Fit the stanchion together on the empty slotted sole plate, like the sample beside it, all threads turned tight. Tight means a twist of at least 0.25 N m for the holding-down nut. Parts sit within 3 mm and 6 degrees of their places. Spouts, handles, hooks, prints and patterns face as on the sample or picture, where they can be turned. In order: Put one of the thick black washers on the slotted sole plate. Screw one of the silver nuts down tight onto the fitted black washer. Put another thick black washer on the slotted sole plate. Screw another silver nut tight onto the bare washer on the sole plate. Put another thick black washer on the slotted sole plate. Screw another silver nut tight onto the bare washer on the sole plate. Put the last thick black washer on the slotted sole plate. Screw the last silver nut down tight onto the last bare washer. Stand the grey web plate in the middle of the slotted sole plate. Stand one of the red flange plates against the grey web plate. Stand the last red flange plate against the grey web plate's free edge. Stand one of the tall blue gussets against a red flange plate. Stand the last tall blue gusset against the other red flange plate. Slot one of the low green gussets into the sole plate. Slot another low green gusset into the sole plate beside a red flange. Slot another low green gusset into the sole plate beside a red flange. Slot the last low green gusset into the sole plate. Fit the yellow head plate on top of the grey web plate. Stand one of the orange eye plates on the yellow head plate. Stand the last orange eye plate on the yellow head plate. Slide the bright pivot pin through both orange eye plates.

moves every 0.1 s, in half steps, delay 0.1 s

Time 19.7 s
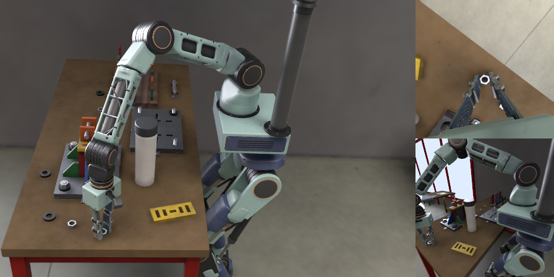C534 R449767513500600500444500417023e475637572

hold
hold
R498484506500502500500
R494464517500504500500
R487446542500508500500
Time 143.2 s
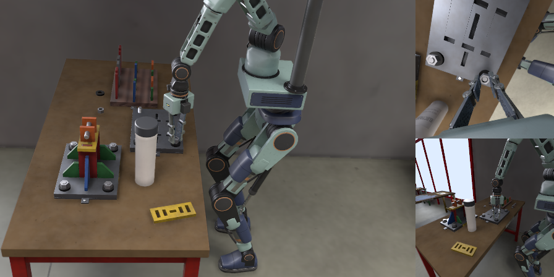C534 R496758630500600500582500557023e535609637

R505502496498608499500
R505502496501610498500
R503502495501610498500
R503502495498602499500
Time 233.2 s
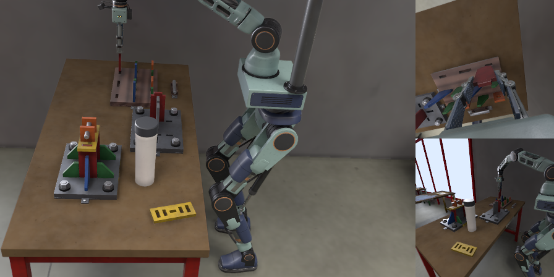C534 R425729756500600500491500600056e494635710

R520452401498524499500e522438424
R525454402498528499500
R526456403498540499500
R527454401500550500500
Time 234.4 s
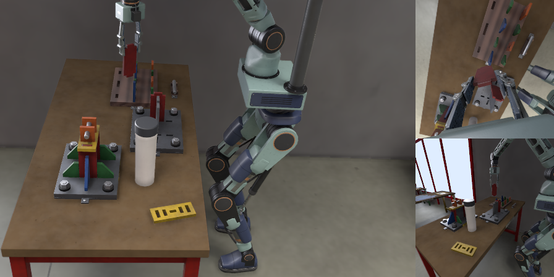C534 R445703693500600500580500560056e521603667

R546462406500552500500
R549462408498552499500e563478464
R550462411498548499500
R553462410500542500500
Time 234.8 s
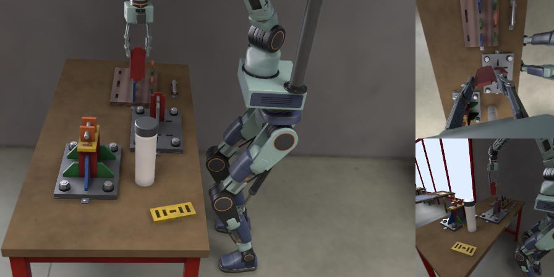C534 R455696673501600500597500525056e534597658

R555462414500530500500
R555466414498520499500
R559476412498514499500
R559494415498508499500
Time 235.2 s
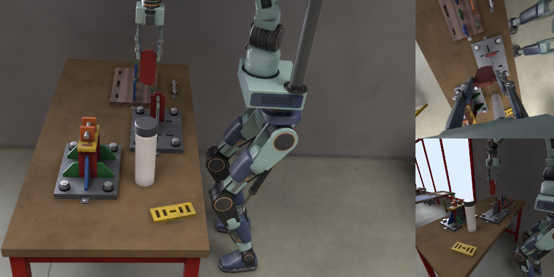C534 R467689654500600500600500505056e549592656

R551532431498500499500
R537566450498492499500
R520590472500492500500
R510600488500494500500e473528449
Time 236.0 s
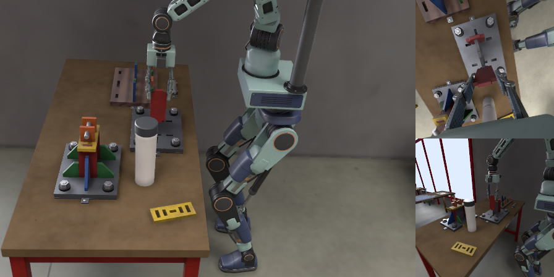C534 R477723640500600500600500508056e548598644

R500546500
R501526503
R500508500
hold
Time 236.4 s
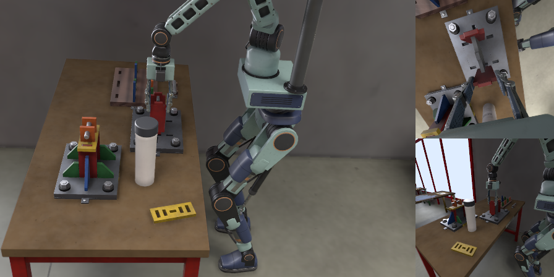C534 R478733640500600500600500508056e542603640

hold
hold
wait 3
R500500512498500499500
R499504521
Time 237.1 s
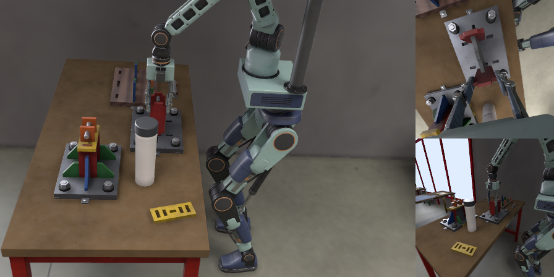C534 R478733640500600500600500508056e542603640

R499506516498500499500
R501508506
R503514499
R500518500
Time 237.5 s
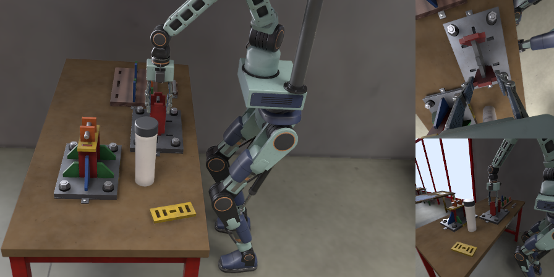C534 R477736642501600499600499508056e540604641

R500510500
hold
hold
R500502500500500500514
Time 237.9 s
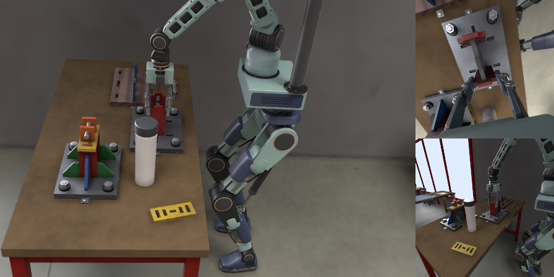C534 R477738642501600499600499508056e538605640

hold
hold
hold
R502488501
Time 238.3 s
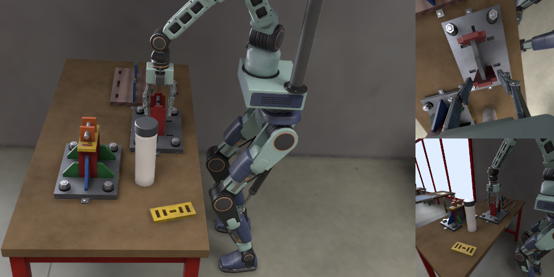C534 R477739642501600499600499508070e538605640

R502466501
R500444500500500500460
R499428502500500500460
R494440513501496498460
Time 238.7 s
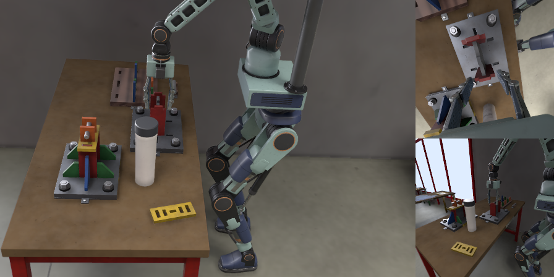C534 R477730642501600499600499508063e542602642

R486464534501488498470
R475486550500472500500
R472498558500450500500
R473500557500434500500
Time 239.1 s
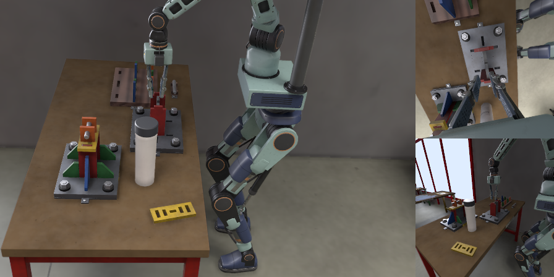C534 R474723650501600499597499523027e543598648

R476500549502426501500
R480500542502422501500
R482502539502420501500e479500525
R481502538500420500500
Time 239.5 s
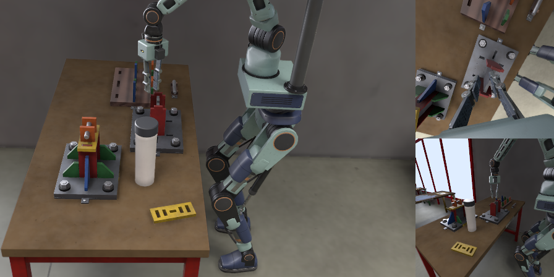C534 R469723660501600500570499571027e536597656

R481502538500420500500
R481502540502422501500
R482504539502420501500
R481504538500418500500
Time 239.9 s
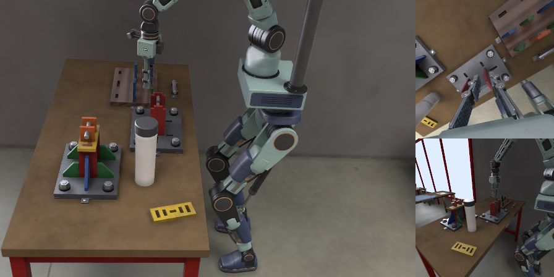C534 R465724669501600500517499598027e532597662

R480504539500420500500
R481504540500420500500
R482506539502420501500
R482506539502420501500
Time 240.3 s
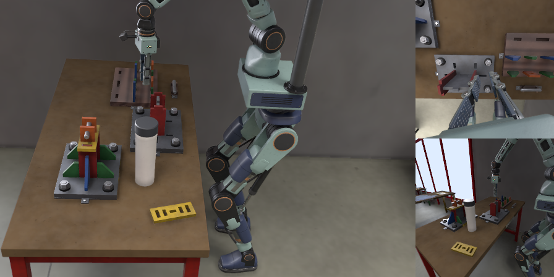C534 R461725677501600500458500591027e527598670

R481508540500418500500
R481508540500418500500e481508530
R481510540500420500500
R479512544500422500500
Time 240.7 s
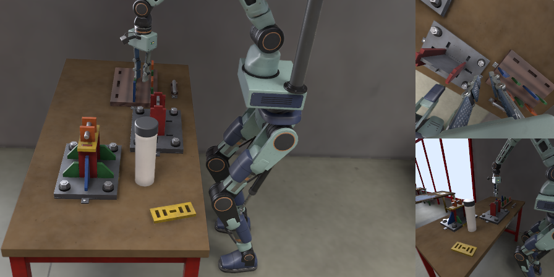C534 R457726686500600500413500550027e523599677

R473516557500426500500
R471520564500436500500
R469522563500454500500
R478522550500472500500
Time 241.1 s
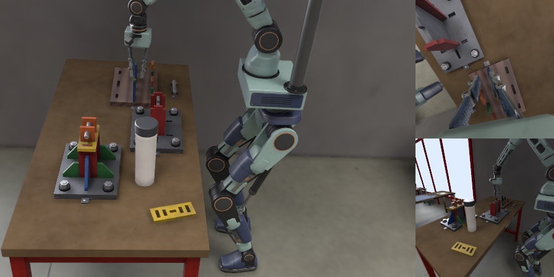C534 R451730698501600500400501502027e517602686

R486522529
R495514511501500503500
R498506503
hold
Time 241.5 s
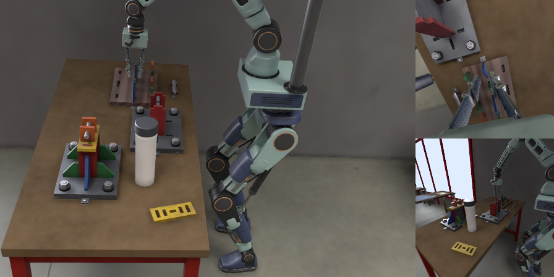C534 R448734704500600500400500494027e513606691

hold
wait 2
R500510500
R500522500500498500500
R501538498
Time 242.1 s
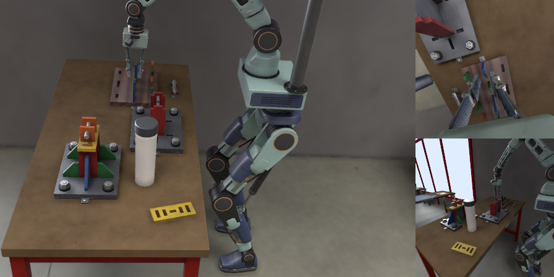C534 R448735704500600500400500494027e513606691

R500548500
R500552500
R500550500
R500532500
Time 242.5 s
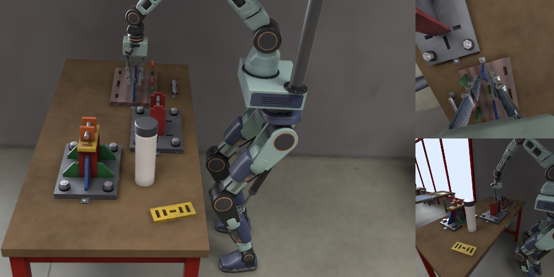C534 R448744704500600500400500493027e508611692

R500514500
hold
hold
R500500500500500500473
hold
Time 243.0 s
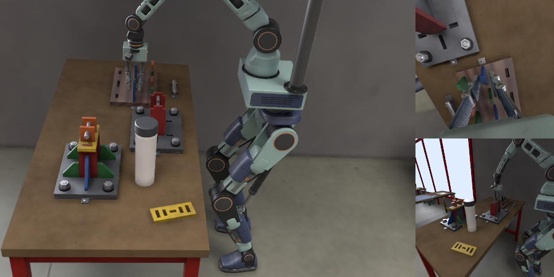C534 R448749704500600500400500493027e506613692

hold
hold
hold
hold
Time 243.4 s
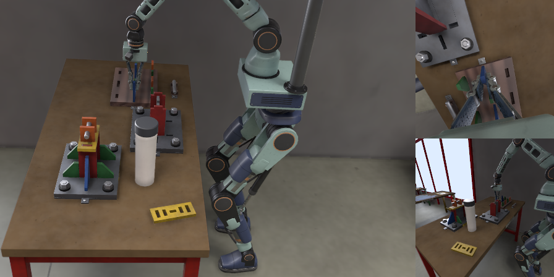C534 R448749704500600500400500493010e506613692

hold
hold
hold
hold
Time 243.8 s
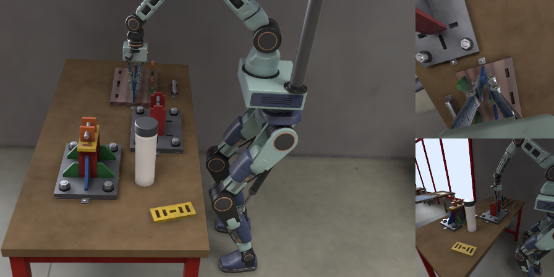C534 R448749704500600500400500493009e506613692

R500484500
R501468498
R505450489e524472485
R511440476500498500500e533466478
R526446452
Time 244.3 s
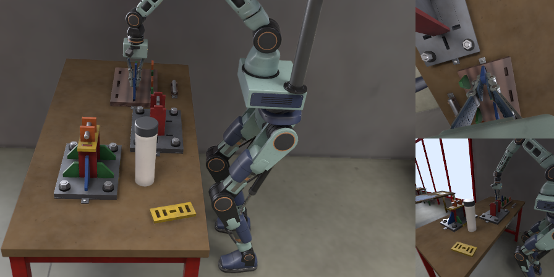C534 R449743703500600500400500493009e509610691

R542460434
R556476424
R563488427499502497500
R570504435499504497500
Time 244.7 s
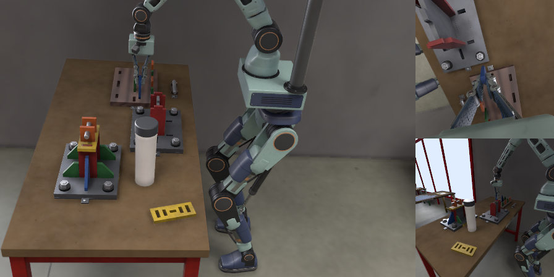C534 R457735690499600500400499492009e518602684

R570514443
R561524456
R547528471499496497500
R526526486
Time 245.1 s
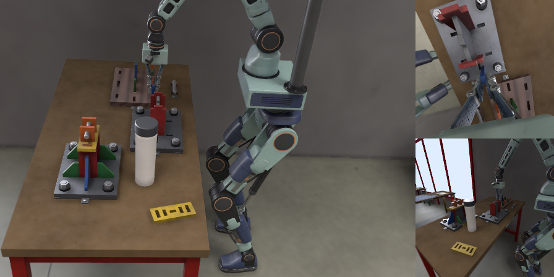C534 R471738678500600500400500494009e524598679

R510518495
R503508499500500500500
hold
hold
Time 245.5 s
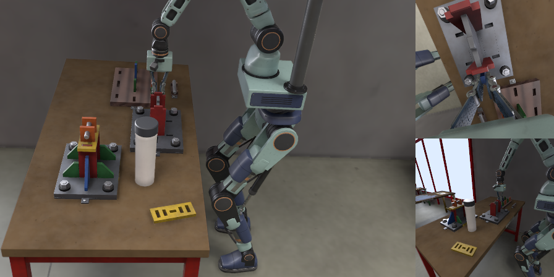C534 R475743676501600500400501492009e522599678

hold
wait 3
R501502491
R499506483501500503500
R500508486
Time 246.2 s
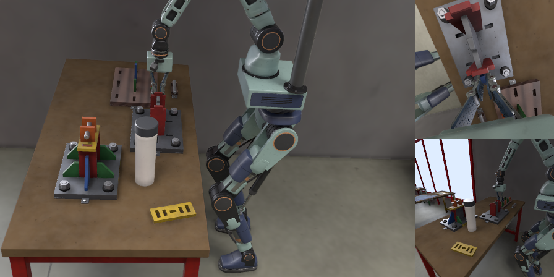C534 R475743675501600500400501492009e522599678

R500508496
R502510501
R500512500
R500514500
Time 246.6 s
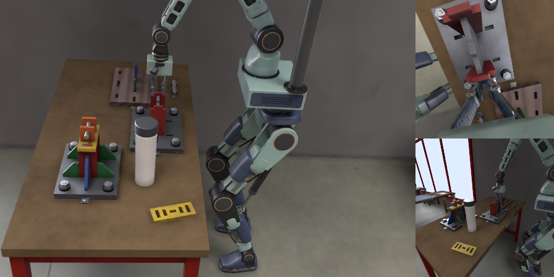C534 R475746674500600500400500492009e521601677

R500512500
R500506500
hold
hold
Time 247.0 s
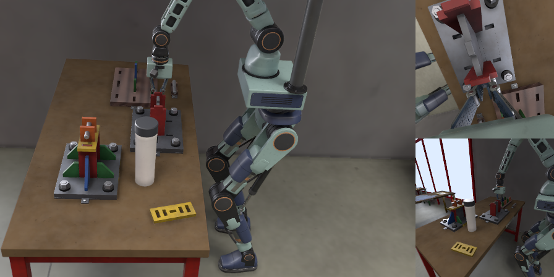C534 R475749674500600500400500492009e519602676

R500502500500500500515
hold
hold
hold
hold
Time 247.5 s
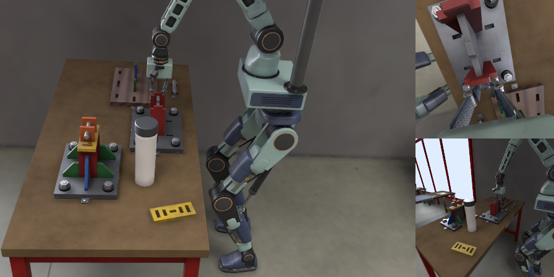C534 R475749674500600500400500492025e518602676

hold
R500488500
R500466500
R501444503500500500503e542472498
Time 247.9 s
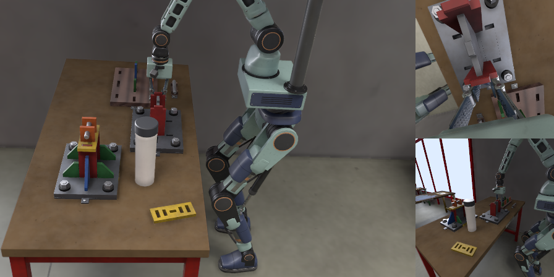C534 R475748674500600500400500492024e519602676

R498426506500502500500
R493432519501504498500
R483458541501508498500
R472484565501510498500
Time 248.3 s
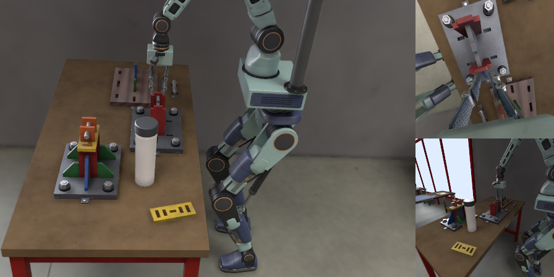C534 R474734675500600501400500494027e529595678

R464494586
R461498598500502500500
R459500602500498500500
R458500603500496500500
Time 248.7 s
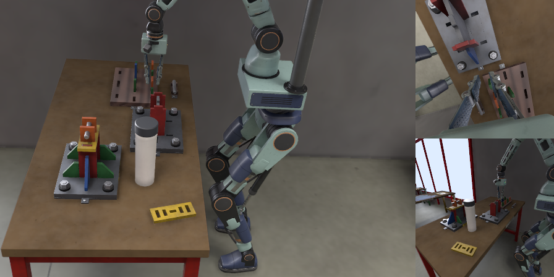C534 R467732692500600500400500498027e526597685

R457500601500494500500
R458500599502490501500
R459500602502488501500
R460500600502492501500e470530543
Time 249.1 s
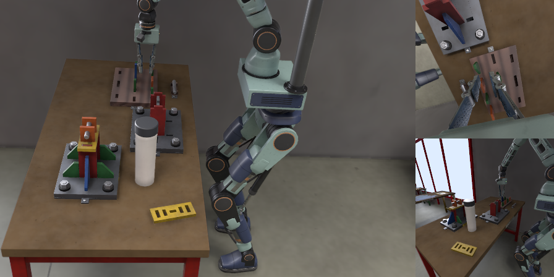C534 R458732714501600500400501493027e519602695

R459500602502496501500e470534543
R461502594e472536544
R467504581e474534540
R474506559501504503500e479528529
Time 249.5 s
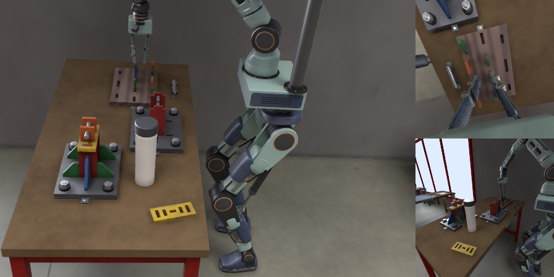C534 R449732735501600500401501489027e512609705

R484512532
R494512513
hold
hold
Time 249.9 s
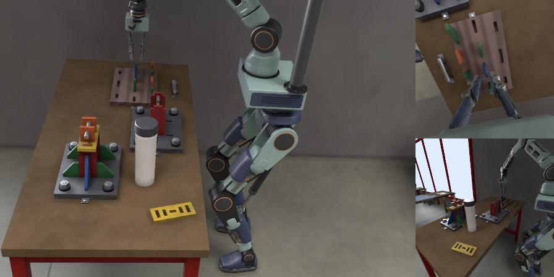C534 R445734744500600500400500491027e509614710

hold
hold
hold
R497510501500502500500
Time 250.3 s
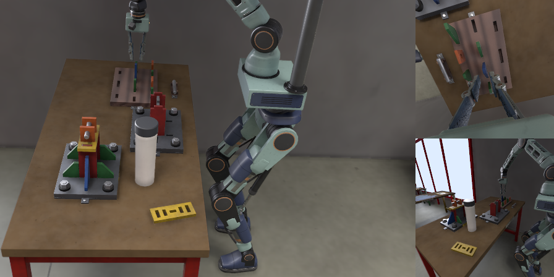C534 R445734744500600500400500491027e509614710

R496522500500504500500
R497536498500504500500
R498548499
R500554500
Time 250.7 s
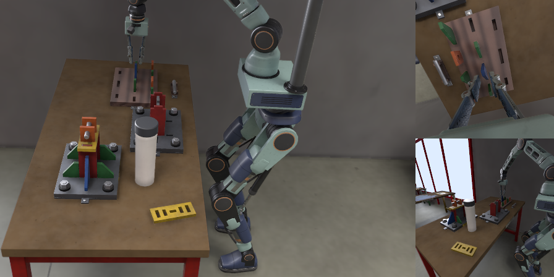C534 R444740744500600500400500493027e507616710

R500550500
R500532500500500500500
R502514501
hold
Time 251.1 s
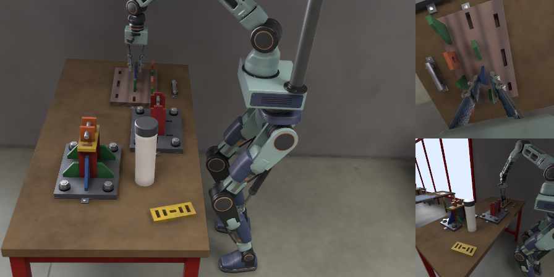C534 R444749744500600500400500493027e503621712

R500500500500500500473
R500500500
hold
hold
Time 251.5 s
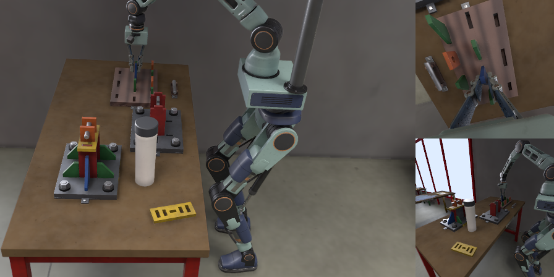C534 R444749744500600500400500493010e503621712

hold
hold
hold
hold
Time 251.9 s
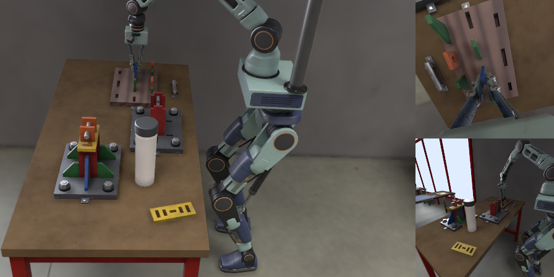C534 R444749744500600500400500493009e503621712

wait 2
R500482500
R501460498
R502432494
R505410482500498500500
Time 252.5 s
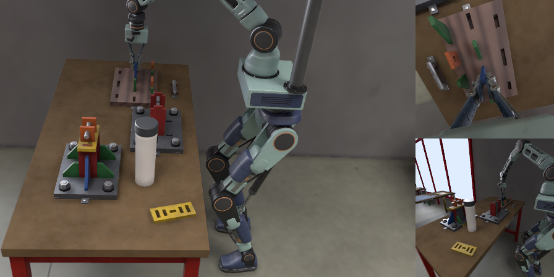C534 R445746744500600500400500493009e505619712

R509402463500502500500
R516408446500512500500
R523426427500532500500e540448440
R526442415500550500500
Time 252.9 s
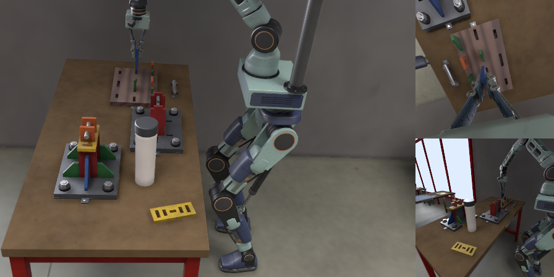C534 R447727737500600500400500497009e513608705

R524458414500562500500
R522470424500566500500
R520478435498570499500
R519478434497576501500
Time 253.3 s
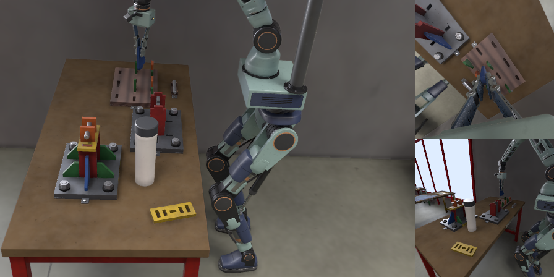C534 R452717719500600501407499538009e521600692

R519480436499576502500
R519480436500576500500
R518480438498576499500
R519480436498576499500
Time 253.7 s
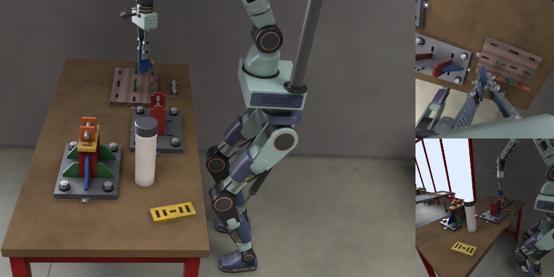C534 R456714705499600501443499582009e527596683

R519478436500576500500
R519478436500574500500e528490463
R519478436497574501500e530492464
R519482436497574501500e528492471
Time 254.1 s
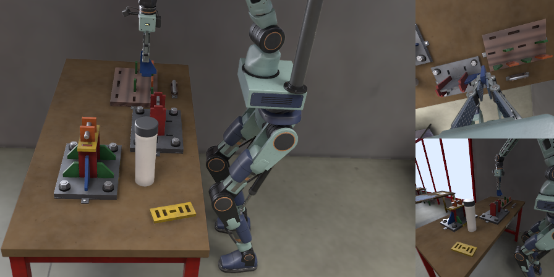C534 R460709692500600501496499600009e534593676

R520480435500576500500e529492476
R520478435500574500500
R519478436498574499500
R518478438498574499500
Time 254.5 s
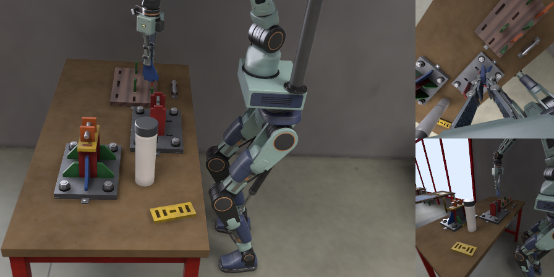C534 R464706678500600501549500587009e540591670

R518480435500574500500
R521478433500572500500
R523476427497566501500
R524476418497560501500
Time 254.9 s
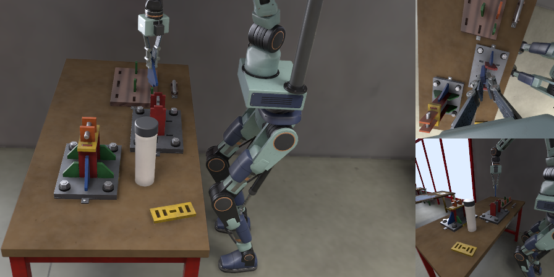C534 R469702664500600501587499549009e546590666

R529482407500558500500
R529496402500552500500
R527528410497530501500e507512455
R521564430498506499500e491520447
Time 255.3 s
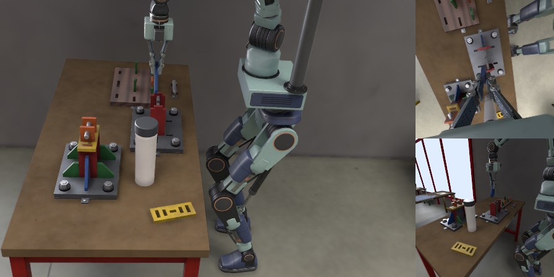C534 R475699644500600501600500508009e551590662

R513590458500496500500
R505602482500496500500
R502606494
R501606498498498499500
